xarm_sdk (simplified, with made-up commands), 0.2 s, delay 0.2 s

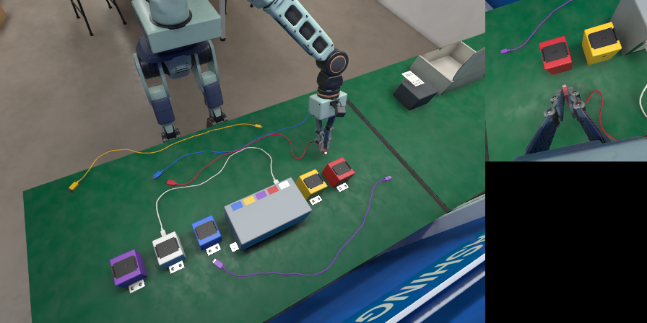R 640 300 64, 38 -1 -92, -1 -100 1, 11. Base. Camera 941 -195 764, -44 26 -86, 44 90 5
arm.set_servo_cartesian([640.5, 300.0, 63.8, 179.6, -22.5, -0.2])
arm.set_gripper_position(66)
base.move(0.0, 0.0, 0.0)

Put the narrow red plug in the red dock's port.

arm.set_servo_cartesian([657.4, 300.4, 62.9, 179.4, -23.2, -0.7])
arm.set_gripper_position(0)
base.move(0.2, 0.0, 0.0)
